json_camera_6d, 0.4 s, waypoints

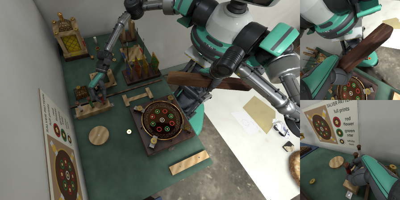R -247 -5 804, 33 87 36, -84 45 -32, 0, tips 18 41 124, 22 62 123, 5 40 110, -10 38 59, -21 38 55. L 241 -36 642, -8 73 68, -15 66 -73, 0, tips 18 -53 119, 21 -62 125, 4 -55 123, -12 -55 120, -26 -64 109. Base. Camera 805, 8 -50 -86
{"right": {"position": [-0.247, -0.005, 0.804], "rotation": [0.436, 0.193, -0.879, -0.837, 0.446, -0.317], "gripper": 0.000, "thumb": [0.018, 0.041, 0.124], "index": [0.022, 0.062, 0.123], "middle": [0.005, 0.040, 0.110], "ring": [-0.010, 0.038, 0.059], "little": [-0.021, 0.038, 0.055]}, "left": {"position": [0.241, -0.036, 0.642], "rotation": [0.984, 0.167, -0.056, -0.154, 0.664, -0.732], "gripper": 0.000, "thumb": [0.018, -0.053, 0.119], "index": [0.021, -0.062, 0.125], "middle": [0.004, -0.055, 0.123], "ring": [-0.012, -0.055, 0.120], "little": [-0.026, -0.064, 0.109]}, "base": [0.000, 0.000, 0.000]}

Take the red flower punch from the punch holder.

{"right": {"position": [-0.239, -0.031, 0.757], "rotation": [0.442, 0.191, -0.877, -0.833, 0.451, -0.321], "gripper": 0.000, "thumb": [0.017, 0.045, 0.123], "index": [0.021, 0.048, 0.118], "middle": [0.005, 0.040, 0.111], "ring": [-0.010, 0.037, 0.059], "little": [-0.021, 0.038, 0.056]}, "left": {"position": [0.242, -0.041, 0.644], "rotation": [0.989, 0.144, -0.044, -0.130, 0.667, -0.734], "gripper": 0.000, "thumb": [0.020, -0.067, 0.111], "index": [0.021, -0.050, 0.120], "middle": [0.004, -0.055, 0.122], "ring": [-0.012, -0.055, 0.120], "little": [-0.026, -0.062, 0.109]}, "base": [0.000, 0.000, 0.000]}
